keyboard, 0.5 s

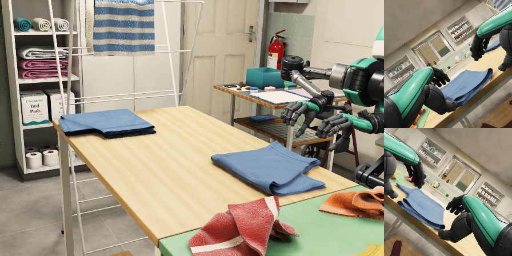R 362 406 1372, -52 70 -49, -51 -71 -48, 54, tips 15 12 125, 21 81 125, 4 81 125, -12 82 122, -28 84 109. L 430 406 1249, -70 70 -17, 68 72 17, 54, tips 15 -12 125, 21 -81 126, 4 -82 125, -12 -82 122, -28 -84 110. Base. Camera 478, 1 29 96, 100 -3 0

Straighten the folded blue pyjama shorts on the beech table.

R> d13 f45 w9 k5 j6 L> d12 f45 w9 k2 j8
